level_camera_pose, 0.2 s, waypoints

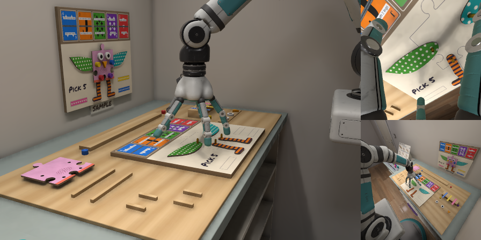R 36 265 852, 0 100 0, 84 0 -55, 158, tips 0 -89 147, 111 -36 131, 53 72 147, -52 72 147, -113 -36 130. Base. Camera 336, 0 27 96, 100 0 0
R509566463500600500584500445158t500500500i500500500m500500500r500500500l500500500 B500500500

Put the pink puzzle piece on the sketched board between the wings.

R505566463500600500567500426153t500504500i502499498m497497500r503496500
